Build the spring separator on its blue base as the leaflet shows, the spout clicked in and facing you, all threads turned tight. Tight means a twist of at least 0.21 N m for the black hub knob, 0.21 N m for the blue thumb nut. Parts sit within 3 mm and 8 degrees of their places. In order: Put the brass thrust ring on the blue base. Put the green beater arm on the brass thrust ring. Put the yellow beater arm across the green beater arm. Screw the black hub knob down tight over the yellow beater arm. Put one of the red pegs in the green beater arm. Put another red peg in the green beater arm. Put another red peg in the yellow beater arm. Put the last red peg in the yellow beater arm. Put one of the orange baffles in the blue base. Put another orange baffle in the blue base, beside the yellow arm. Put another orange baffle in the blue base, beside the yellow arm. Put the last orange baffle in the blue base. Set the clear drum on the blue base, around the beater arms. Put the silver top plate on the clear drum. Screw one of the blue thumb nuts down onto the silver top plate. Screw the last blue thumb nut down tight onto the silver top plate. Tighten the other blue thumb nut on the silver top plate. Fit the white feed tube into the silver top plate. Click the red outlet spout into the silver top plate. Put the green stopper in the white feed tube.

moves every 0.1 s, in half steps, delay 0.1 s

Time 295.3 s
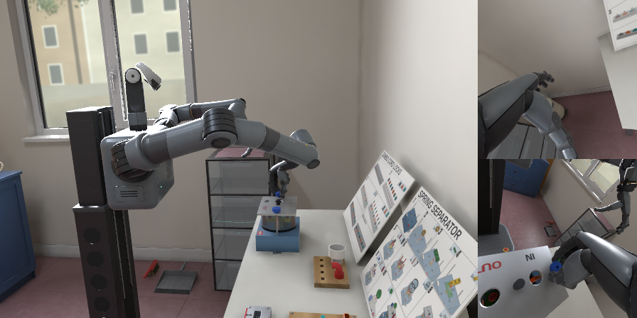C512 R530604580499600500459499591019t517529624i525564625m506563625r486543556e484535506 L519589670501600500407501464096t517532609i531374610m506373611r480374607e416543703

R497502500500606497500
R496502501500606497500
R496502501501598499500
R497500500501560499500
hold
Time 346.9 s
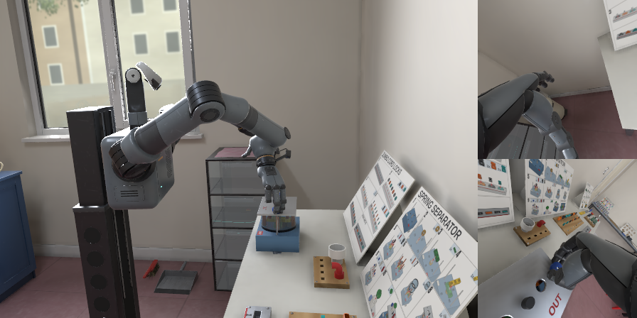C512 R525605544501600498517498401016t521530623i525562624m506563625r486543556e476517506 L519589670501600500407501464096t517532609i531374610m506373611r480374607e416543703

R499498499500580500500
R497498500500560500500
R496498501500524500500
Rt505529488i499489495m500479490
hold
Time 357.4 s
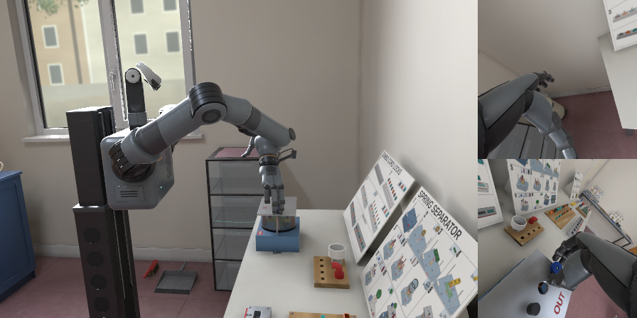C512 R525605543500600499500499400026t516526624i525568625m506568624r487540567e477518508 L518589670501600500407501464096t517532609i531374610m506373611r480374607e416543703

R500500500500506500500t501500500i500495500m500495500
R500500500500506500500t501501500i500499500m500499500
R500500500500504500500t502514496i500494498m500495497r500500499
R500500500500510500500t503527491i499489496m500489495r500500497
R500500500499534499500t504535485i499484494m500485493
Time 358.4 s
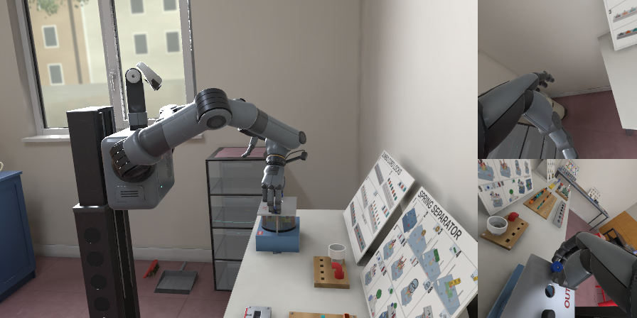C512 R525605543500600498468499405017t511530623i525563624m506564624r487540562e480522510 L519589670501600500407501464096t517532609i531374610m506373611r480374607e416543703

Rt512533486r500501497
hold
R499498499500504500500
R499500499500524500500r500501498
R499500499500542500500
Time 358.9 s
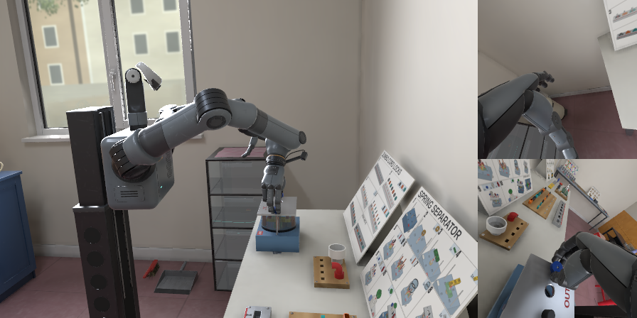C512 R525605543500600498467498406018t512530623i525563624m506564624r487541558e480522510 L519589670501600500407501464096t517532609i531374610m506373611r480374607e416543703

R500498497500532500500
Rt514534486r500501500
hold
Rt516534485m500483492r500501500
R499500499
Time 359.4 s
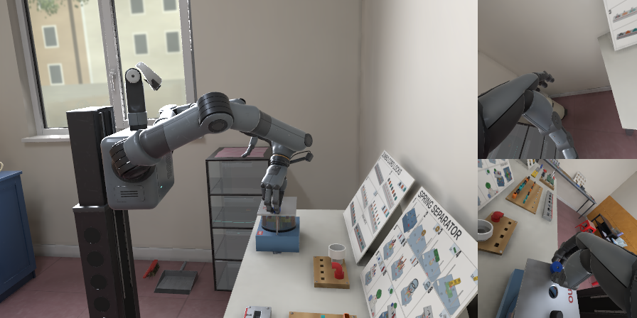C512 R525605543500600498449498414018t511530623i525562624m506565624r486543557e481525511 L518589670501600500407501464096t517532609i531374610m506373611r480374607e416543703

hold
Rt512527490i499489496m500487494
Rt498509498i500497499m500495499
Rt492498500i500502500m500501500
Rt494497500i500502500m500501500
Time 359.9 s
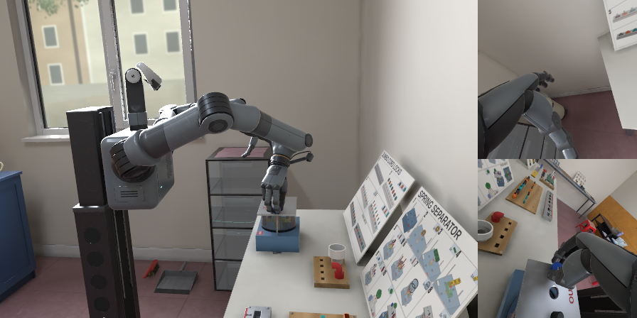C512 R525605543500600499449499414017t519530623i525562624m506565624r486543556e481525510 L519589670501600500407501464096t517532609i531374610m506373611r480374607e416543703

Rt494498499i500503500m500502499
Rt497498499i500503500m500502500
Rt498494499i501506500m500506500r500499502
Rt502493500i501507500m500506500r500499505
Rt504496501i500505501m500504501r500499505
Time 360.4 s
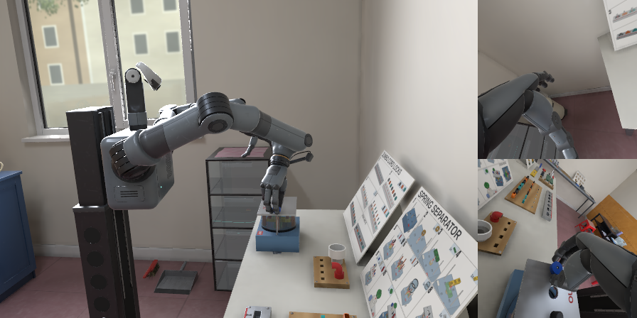C512 R525605543500600498448498414027t512524623i525567624m506568624r486543557e481525510 L518589670501600500407501464096t517532609i531374610m506373611r480374607e416543703

Rt504499501r500499505
Rt502501500r500499505
Rt502502500m500499500r500499504 L500500500
Rt501501500r500499503
hold
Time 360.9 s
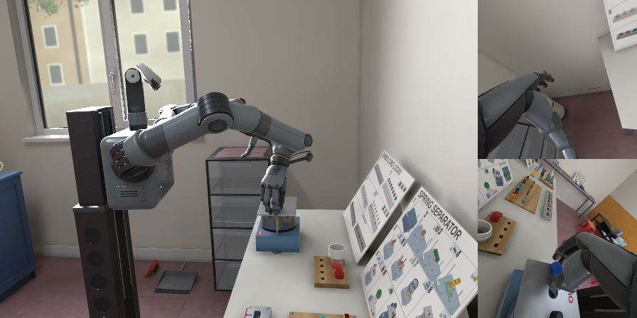C512 R525605543500600499448499414035t516521623i526572625m506572625r487541565e481525510 L518589670501600500407501464096t517532609i531374610m506373611r480374607e416543703

hold
R500480500t500497500i500504500m500504500
R503460497t500491500i501509500m500509500
R515452487500492500500t500488500i501513500m500513500
R534454471500482500500t500490500
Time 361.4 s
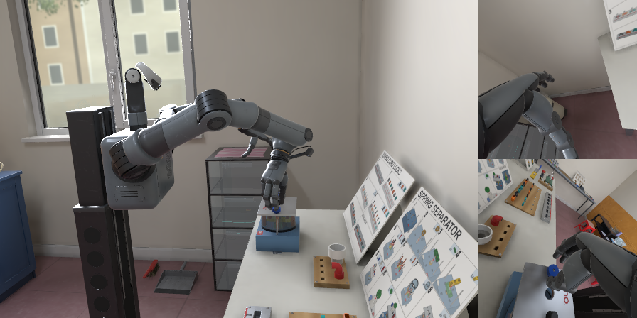C512 R525600543500600499449499414045t517516624i526578625m506578625r487540566e480523510 L518589670501600500407501464096t517532609i531374610m506373611r480374607e416543703

R559468454500472500500e491486494
R576486442501462501500e496494496
R583502438501454499500
R582514435501450499500
R581526437501450499500
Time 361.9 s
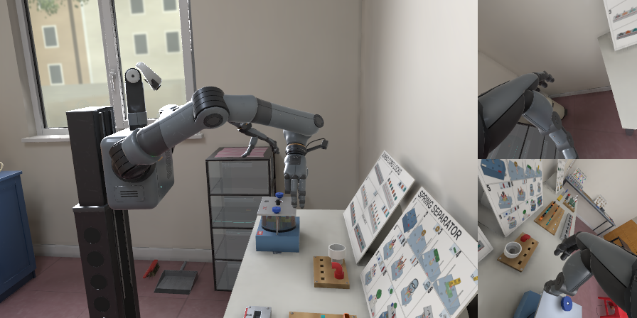C512 R543595529500600499480499402060t517509624i527585625m506585625r487540566e479521508 L519589670501600500407501464096t517532609i531374610m506373611r480374607e416543703

R580538438501450499500
R574552444500450497500
R564564451500454497500
R546574464500462497500
R528576477501472499500
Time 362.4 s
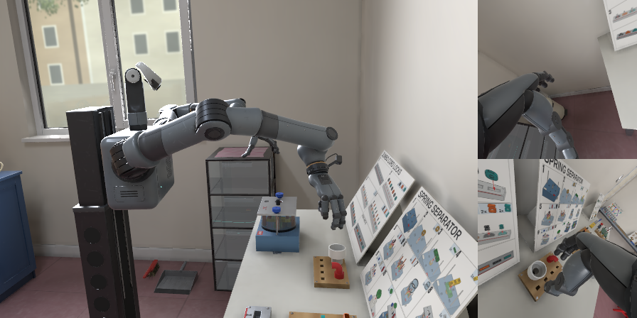C512 R563607514500600500525500403060t517509624i527585625m506585625r487540566e481528503 L519589670501600500407501464096t517532609i531374610m506373611r480374607e416543703

R513560490501484499500
R504542499
R500522503500498497500
R499508501
hold
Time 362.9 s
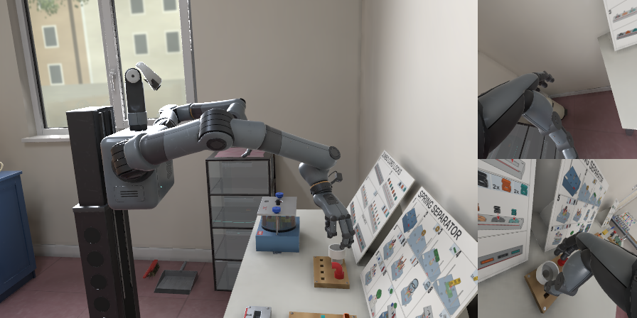C512 R566619512501600500535500406060t517509624i527585625m506585625r487540566e483535501 L519589670501600500407501464096t517532609i531374610m506373611r480374607e416543703

hold
hold
R500504500
R500512500
R500526500
R500534500
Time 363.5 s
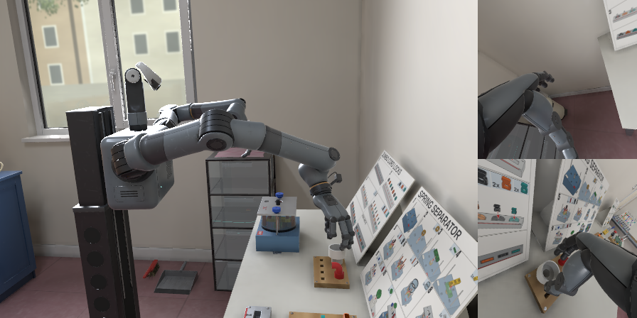C512 R566621512501600500535500406060t517509624i527585625m506585625r487540566e483536501 L518589670501600500407501464096t517532609i531374610m506373611r480374607e416543703

R500534500
R499526501
hold
R500502500
hold
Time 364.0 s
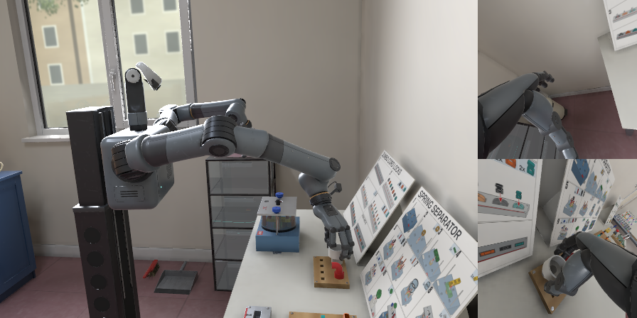C512 R565628512501600500534500406060t517509624i527585625m506585625r487540566e484539502 L519589670501600500407501464096t517532609i531374610m506373611r480374607e416543703

R500500500503500500500
hold
hold
Rt500504500i500498500m500497500
Rt500506500i500496500m500495500
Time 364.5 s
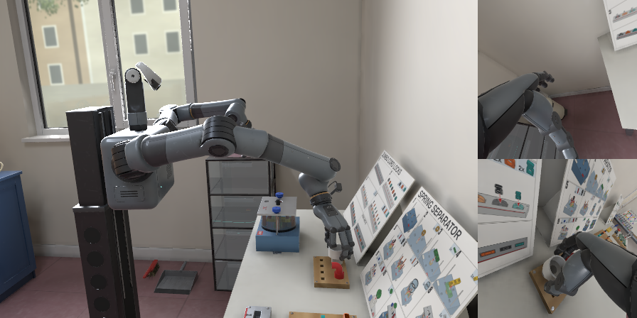C512 R566628512501600501534501406060t517509624i527585625m506585625r487540566e484540501 L518589670501600500407501464096t517532609i531374610m506373611r480374607e416543703

Rt500506500m500495500
Rt500505500i500496500m500494500
Rt500504500i500495500m500494500
Ri500495500m500494500
Rt500499500i500495500m500499500
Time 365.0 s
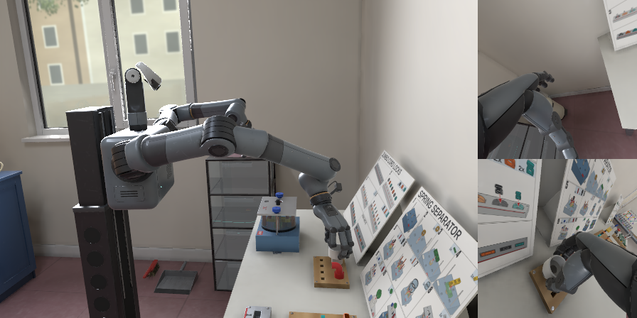C512 R566628512501600501534501406046t517515624i526579625m506577625r487540566e484540501 L518589670501600500407501464096t517532609i531374610m506373611r480374607e416543703

Ri499495500m500500499
Rt500502500i500499500m500497499
Rt501510499i500497499m500494498r500500499
Rt501517498i500495499m500492498r500500497
Rt501518497i499493499m500492498
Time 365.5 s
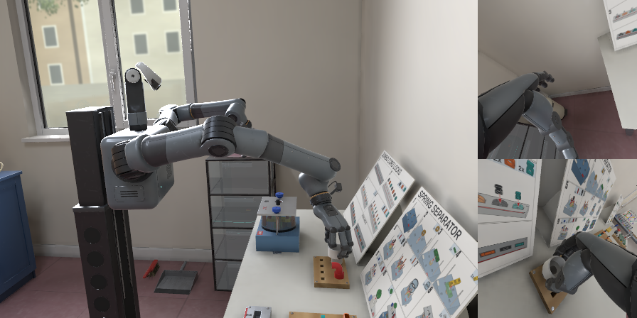C512 R566628512501600501534501406044t517515624i526576625m506575624r487540566e484540501 L518589670501600500407501464096t517532609i531374610m506373611r480374607e416543703

Ri499492499m500491498r500500497
Rr500500497
Rr500500497
Rr500500497
hold
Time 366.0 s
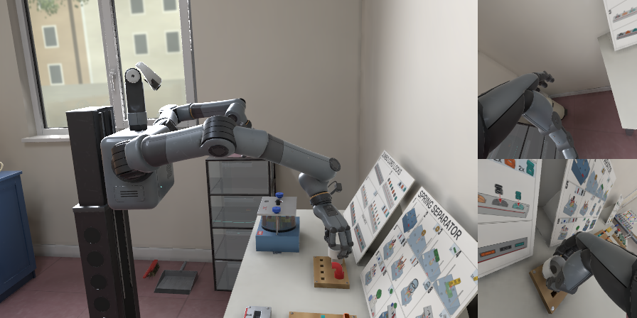C512 R566628512501600501534501406042t517517623i526575625m506575624r487540561e484540501 L518589670501600500407501464096t517532609i531374610m506373611r480374607e416543703

R500496500r500501497
R499480499
R499460501
R496438507r500501499
R490422513499498501500e484454499
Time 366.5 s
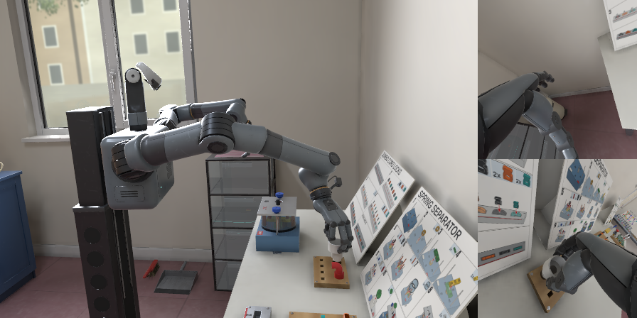C512 R565622512501600501535501406042t517517623i526575625m506575624r487541558e483537501 L519589670501600500407501464096t517532609i531374610m506373611r480374607e416543703

R483412526e479444502
R474412541
R464418557500500500500
R457430567500498500500
R453440574
